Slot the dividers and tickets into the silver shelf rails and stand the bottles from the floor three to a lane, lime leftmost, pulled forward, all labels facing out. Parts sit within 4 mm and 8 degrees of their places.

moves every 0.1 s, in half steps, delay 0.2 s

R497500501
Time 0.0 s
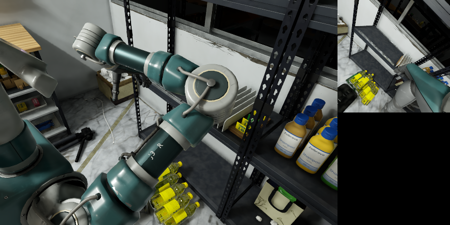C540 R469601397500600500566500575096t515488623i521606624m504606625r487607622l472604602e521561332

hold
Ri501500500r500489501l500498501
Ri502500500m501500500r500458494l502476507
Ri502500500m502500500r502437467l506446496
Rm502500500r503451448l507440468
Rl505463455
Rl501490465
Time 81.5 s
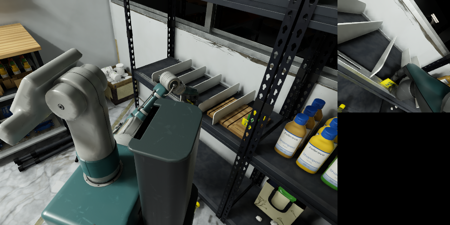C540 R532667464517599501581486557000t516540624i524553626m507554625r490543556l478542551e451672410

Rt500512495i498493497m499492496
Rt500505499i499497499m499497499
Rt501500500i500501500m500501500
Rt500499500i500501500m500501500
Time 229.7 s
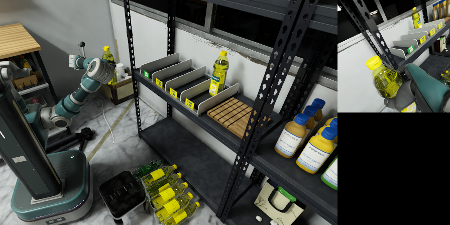C540 R404657565517548586598500480061t515510625i520585625m503586625r487582622l472582609e422623468

R498378476502480501500
R521388452503486499500
R544406433503492499500
R564430422t504537492i500479498m501488498
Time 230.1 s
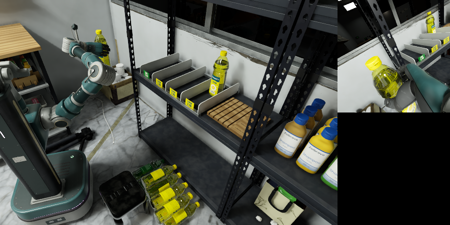C540 R398632565503548588600501496061t514510625i520585625m503586626r487582622l472582609e425624463

R573450415500504500500e533544436
R579466412501508498500e528548436
R575474416501508498500e528552444
R547486447e518536469
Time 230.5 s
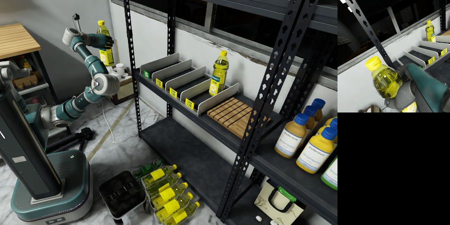C540 R411616549501547588600501499061t514510625i520585626m503586626r487582622l472582609e431632450

hold
R497496501500502500500
Rt507537492
R503494490
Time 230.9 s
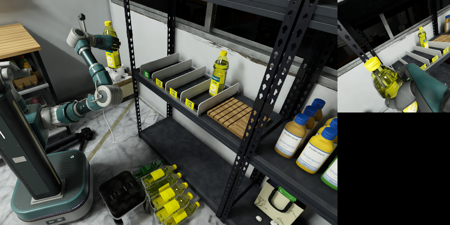C540 R422614537504547588600500495061t513510625i520585626m503586626r487583622l472582609e434639442

R531492458503506499500
R565490424503510499500
R584490408503512499500
R586496409501512498500
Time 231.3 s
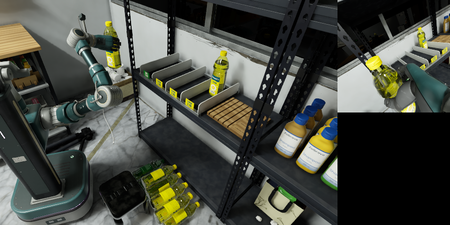C540 R427613532507547588600500492061t515510625i520585626m503586626r487582622l472582609e436644438

R585500413500514500500
R586500416500514500500
R588500417500514500500
R588500417498514499500
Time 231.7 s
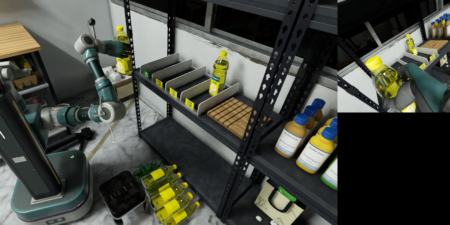C540 R446614512515546587598501482061t515510625i520585626m503586626r487582622l472582609e438657427

R589500420499514497500
R589500420501514498500
R589500422500514500500e497534477
R591498424500514500500e497528482
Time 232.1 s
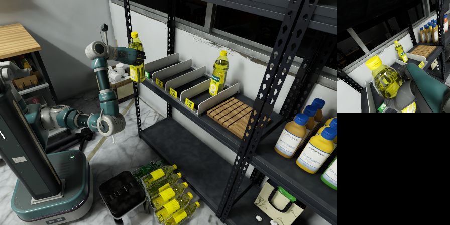C540 R464615496523547586597500474061t515510625i520585626m503586626r487582622l472582609e437664420

R592500429501514498500e493520480
R594498430501514498500e495516485
R597498434500514500500e510516515
R601498438500512500500e511510520
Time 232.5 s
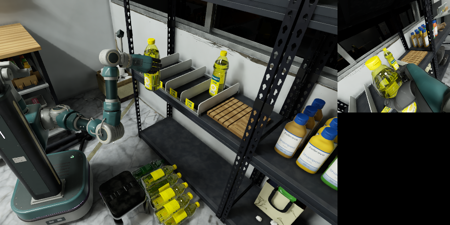C540 R485616478531546583593501464061t515510625i520585626m503586626r487582622l472582609e436669415

R604500449501512498500
R608498459501512498500
R610496486499510497500t504537491i501479497
R610494514501508498500
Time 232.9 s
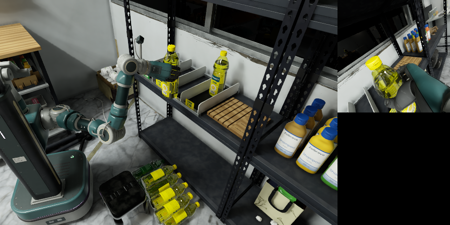C540 R511617462539546579589501455061t515510625i520585626m503586626r487582622l472582609e437669417

R603496549
R594500573
R583512581t506536492i500481497
R571524572501502498500
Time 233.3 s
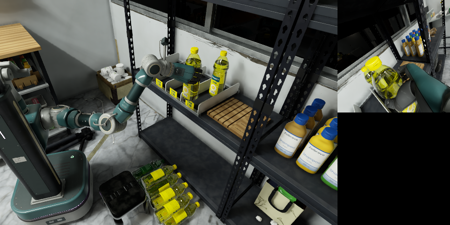C540 R535618466542547578588501452061t513510624i521584626m504586626r487582622l472582609e440658430

R556538556t505535493i500481498m500489498r500495499
R536544542
R522538529t505534493i500482498
R511526520
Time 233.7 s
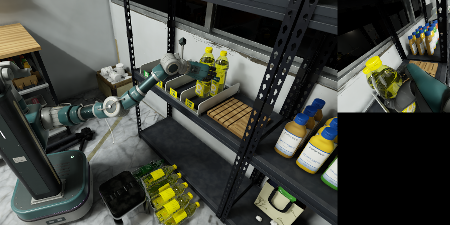C540 R550626479543547577587501451061t514510624i520585625m503586626r487582621l472582609e442655442

R503512511
R498504508
R496498502
hold
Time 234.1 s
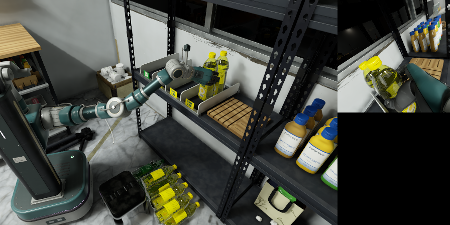C540 R554632482543546578587501451061t514510624i520585625m503586626r487582621l472582609e443658444

hold
hold
hold
hold
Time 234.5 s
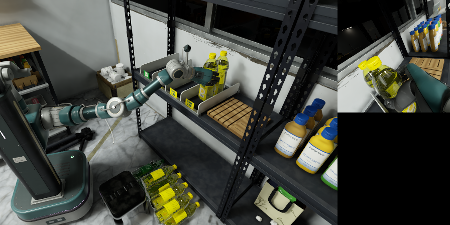C540 R554633482543546578587501451061t514510624i520585625m503586626r487582621l472582609e443658444

R490492501
hold
R493494500
hold
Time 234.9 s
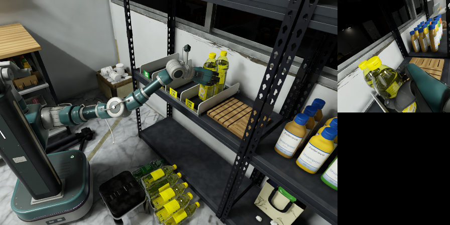C540 R554632483543546578587501451061t514510624i520585625m503586626r487582621l472582609e443658444

hold
R500498504498498499500
R506504506497496498500
R509508508497496498500
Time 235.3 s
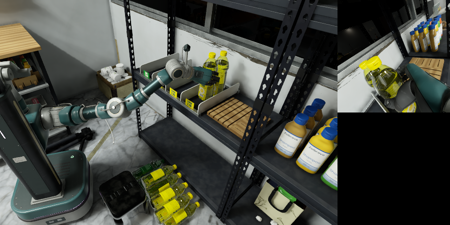C540 R554632483543546578587501451061t514510624i520585625m503586626r487582621l472582609e443658444

R508508507497496498500
R500508504
R495508501
R494506499
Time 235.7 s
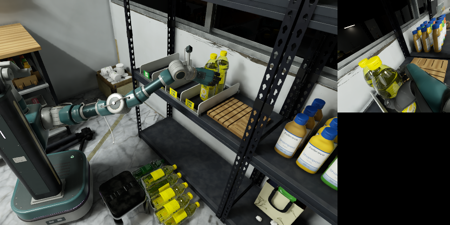C540 R557635484541548578589498454061t514510624i520585625m503586626r487582621l472582609e443655448

R495506501t503526496i501486499m501492499r500497500
Rt501509500i500495500m500497500r500499500
Rt500499500i500501500m500501500r500501500
Rt500499500i500501500m500501500r500501500l500502500
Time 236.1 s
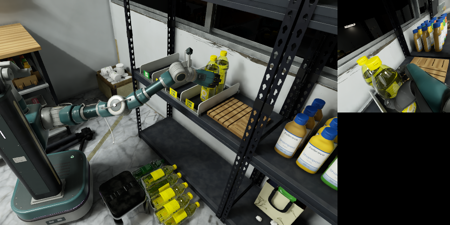C540 R557637484541548578589498454061t514509624i520585625m503586626r487582621l472582609e444657447

Rt500499500i500502500m500502500r500502500l500503500
Rt500499500i500502500m500502500r500502500l500503500
Rt500495500i500505500m500505500r500506500l500507499
Rt501490499i500510499m501510499r501510500l500511497
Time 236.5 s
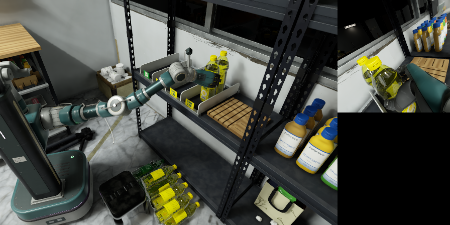C540 R557637484541548578589498454067t514506624i520588625m503589626r487584621l472584609e444658447

Rt501492500i501510500r501509500l500510497
Ri501504500m501504500
Ri501498500m500498500
Rt500501500i500496500m500496500
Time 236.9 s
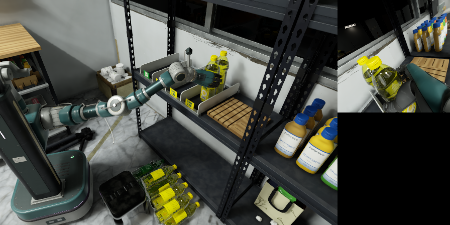C540 R557637484541548578589498454087t515497624i521600625m504599625r487595621l472596607e444658447

hold
Rm500499500
hold
hold
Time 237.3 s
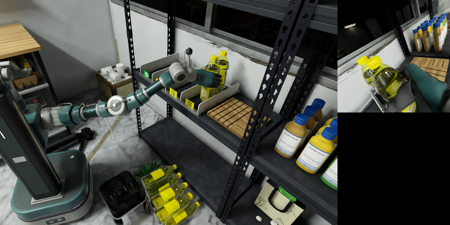C540 R557637484541548578589498454083t515498624i521596625m504596625r487595621l472597606e444658447

hold
R496500500
hold
hold
R497500501
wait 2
Rt500502500i500498500m500499500r500498500l500498501
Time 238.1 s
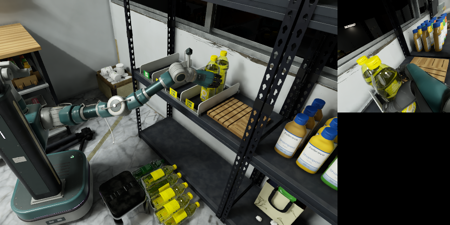C540 R557637484541548578589498454083t515498624i521596625m504596625r487595621l472597606e444658447

R496500502t500509501i500495501m500497500r500494500l500495502
Rt500505500i500495500m500495500l500492503
Rt500508500i500491500m500490500r500491500l500491502
Rt500509499i500490499m500488500r500488500l500492501
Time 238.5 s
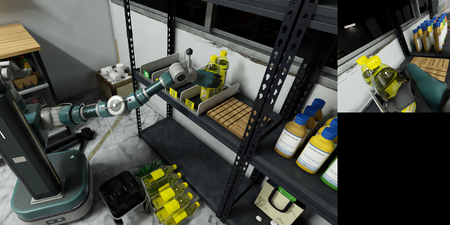C540 R557637484541548578589498454075t515503625i521592626m504594625r488591621l472593608e444658447

Rt500510500i500499500m500496500r500494500l500495500
Rt500508500i500496500r500499500l500500499
Rt501523498i500489500m500495499r500499500l500502500
Rt502536493i499480498m500490498r500495500
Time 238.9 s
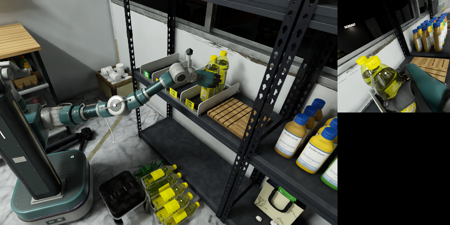C540 R557637484541548578589498454066t515507625i521588625m504588626r487583621l473583609e444658447

Rt502538492i499480498m500489498
Rt503539491i499477497m501486498r501494500l500497500
Rl500496500
R496494500
R496490500m500487498
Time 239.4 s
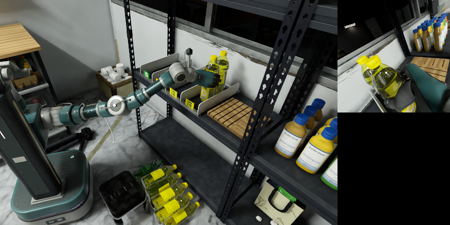C540 R557637484541548578589498454061t515510625i521585625m504586625r488583622l473583609e444658447

R493486500500498500500
R488484500501496498500
R487490502
R490502501
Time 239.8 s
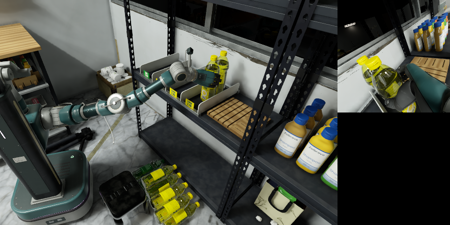C540 R557637485540549578589499455060t513510624i520585625m503586625r487583622l473582609e443656449

R493506500t505537492i501479498
R493502500t504528495i500484499m501491499r500496499
R495502501t501510500i500495500m500497500r500499500
Rt499500500i499500500m499500500r500501500l500501500
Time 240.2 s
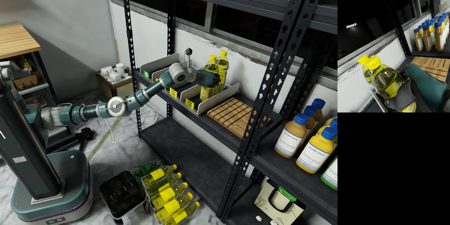C540 R556637484540548578590498456061t514510625i521585625m504587625r487583622l473582609e444659446

Rt499499500i499501500m500501500r500501500l500502500
Rt499499500i499501500m500501500r500502500l500503500
Rt499499500i500501500m500501500r500502500l500503500
Rt499494499i500504500m500504500r500505500l500506500
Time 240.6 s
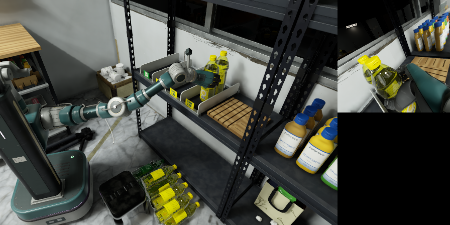C540 R556637484540548578590498456066t514508625i520589625m503589625r487585622l473583609e444659446

Rt501489499i501510500m500511500r500511500l500510498
Rt501491500i501510500m501511500r500509500l500509497
Rt501496500i501504500m501505500
Rt501500500i500497500m501498500
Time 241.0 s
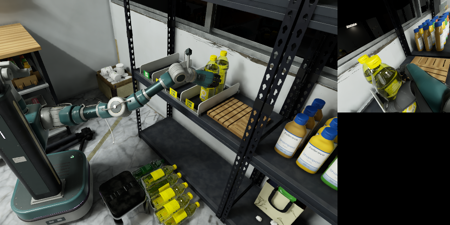C540 R556637485540548578590498456082t514500624i520597625m503597626r487594622l472593608e444659446

Rm500495500
hold
hold
hold
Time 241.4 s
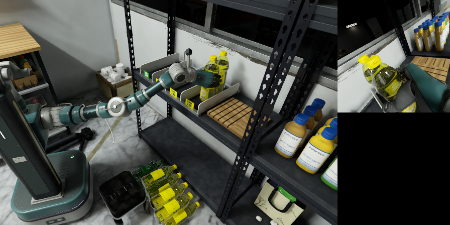C540 R556637485540548578590498456083t515498624i521596625m504596625r487596622l473594607e444659447

R485482482t500498500i500502500m500502500r500502500l499504498
R473464459500496500500t500495500i500504500m500504500r500505500l499506497
R457448435500490500500t500496500
R442444433497484498500i500502500
R420450462489476496500e492506454
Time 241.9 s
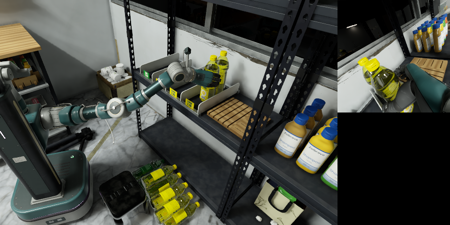C540 R554634480539548579590499457087t515496624i521598625m504598626r487598622l473595607e443658443

R402464501480472495500e496524463
R395478536472472493500
R394484558468474491500
R395488573467476490500
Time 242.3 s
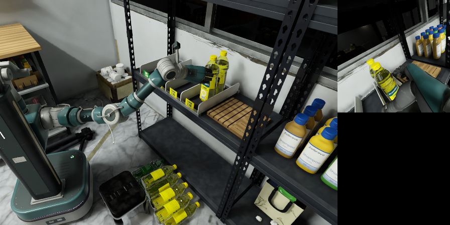C540 R534624473526555579596492474091t515494624i521600625m504600625r487601622l473597606e441660431

R397490577465478489500
R400492580465480489500
R400494583465480489500e500482516
R401498581465478489500
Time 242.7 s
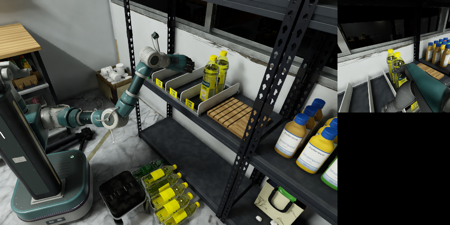C540 R515622486519570569598482491091t515494624i521600625m504600625r487601622l473597606e441661429

R401502581465478489500
R401510579465478489500
R402520577464478490500
R405530572463478492500e498476531
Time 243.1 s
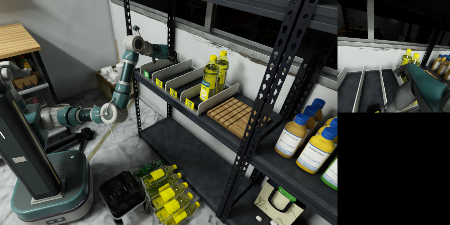C540 R492622505517586548595473514091t515494624i521600625m504600625r487601622l473597606e439653433

R405540567465478493500
R405552563465478493500
R408558558464478495500
R412568551464478498500e488470521
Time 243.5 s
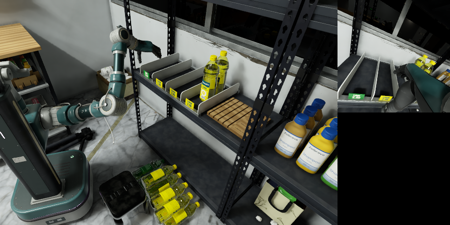C540 R471630520517595525590475536091t515494624i521600625m504600625r487601622l473597606e439648439

R417576547466480499500e490472522
R421582540466480499500e492476525
R425590537465480500500e489474526
R429594530467480501500e492482533
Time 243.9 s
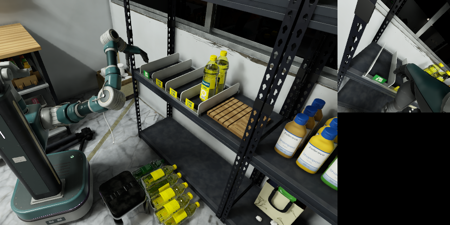C540 R453646530517599502582485555091t515494624i521600625m504600625r487601622l473597606e437641445

R433596528468482502500
R437602524470482503500
R441606519471484502500
R446608513471488502500
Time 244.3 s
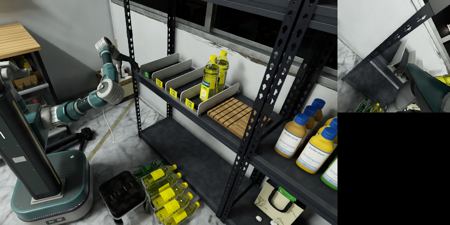C540 R438667537517596479573502568091t515494624i521600625m504600625r487601622l473597606e436639454

R455610506472492500500
R464614498476498498500
R473618491479502497500
R483618481481508493500
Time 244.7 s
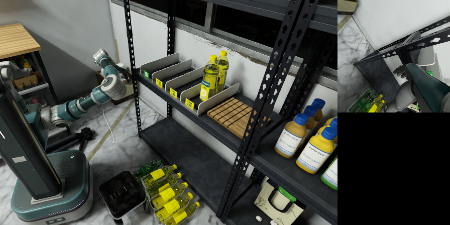C540 R429688539519591462568516572091t515494624i521600625m504600625r487601622l473597606e437641463

R496616472484514491500
R511612462489522487500
R522608455493530484500e510540531
R533600447497534482500
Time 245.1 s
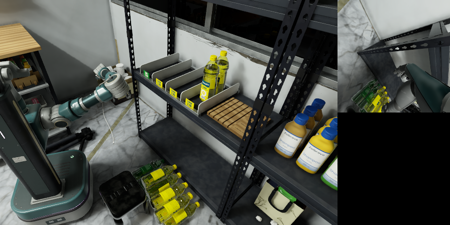C540 R425717533520582447574523563091t515494624i521600625m504600625r487601622l473597606e438648475

R542594444501538478500
R550588439503544474500
R557582434506548474500
R564574431510550471500
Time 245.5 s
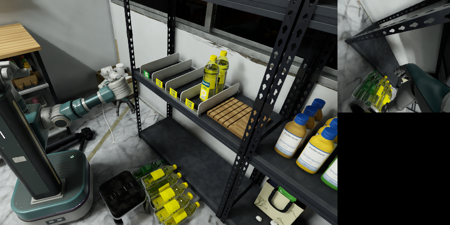C540 R433739522516579440591511540091t515494624i521600625m504600625r487601622l473597606e440655480

R566570430511550469500
R569566429514552469500
R570564428514552469500
R568564427514552469500
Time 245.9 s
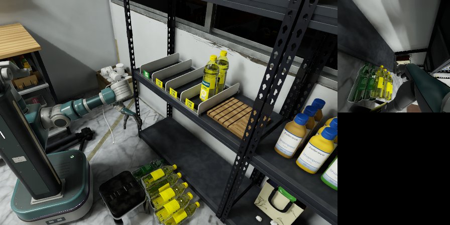C540 R447755506510580441599489503091t515494624i521600625m504600625r487601622l473597606e441660481

R568566427513550470500
R567568428513548470500
R566568427512546472500
R563570428511542474500
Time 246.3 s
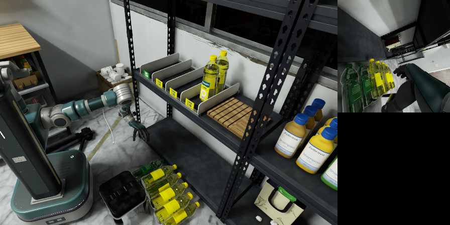C540 R462770490507583445588470464091t515494624i521600625m504600625r487601622l473597606e443669482

R562572430510538476500
R555570433510534478500
R548566438508528482500
R537560448505520487500
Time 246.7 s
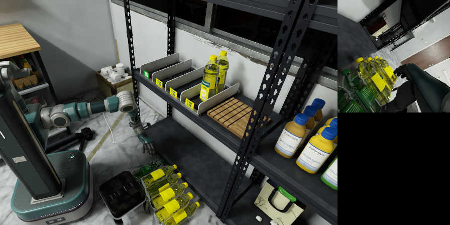C540 R475786475506586450565459437091t515494624i521600625m504600625r487601622l473597606e444682481

R527552458503514490500
R515540470503508495500
R508528479502504497500
R504516489
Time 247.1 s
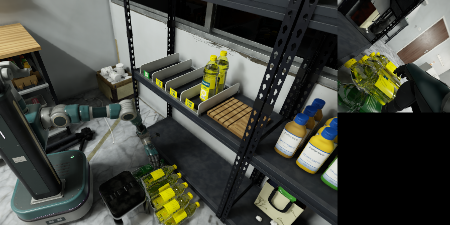C540 R483799464507588452551456427091t515494624i521600625m504600625r487601622l473597606e444694479

R501508494
R501502498500500500500
hold
hold
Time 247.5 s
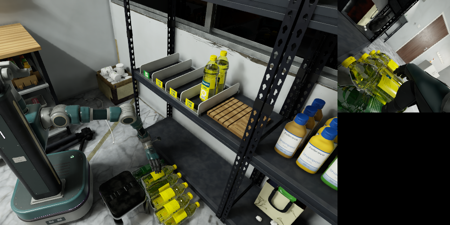C540 R484802462507588453550456426091t515494624i521600625m504600625r487601622l473597606e444697478

hold
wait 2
R503498499
hold
hold
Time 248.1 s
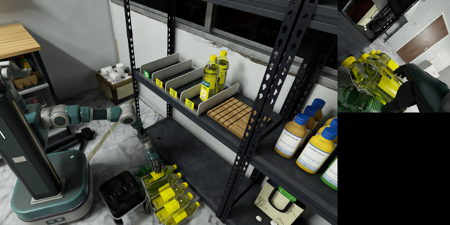C540 R484802462507588453550456426091t515494624i521600625m504600625r487601622l473597606e444697478

hold
R502514492
R506532485501498498500t500504500i500497500m500498500r500498500l499500500
R509542480501496498500t500505501i500498501m500499500r500496500
R509540480t500514502i500493501m500497500
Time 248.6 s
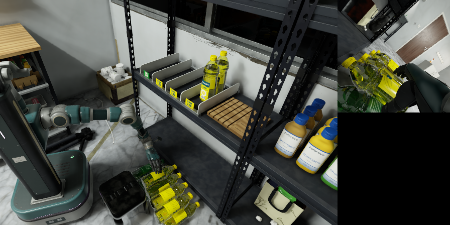C540 R485805461507588453550456426091t515494624i521600625m504600625r487601622l473597606e443700477

R506534482t500501500i500499500m500501500l500502499
R503524488t500507500i500497500m500498500r500496500l500499500
R501512494t500496499i500502499m500498500r500498500l500497501
Rt500503499i501496499m500492500r500494500l500492502
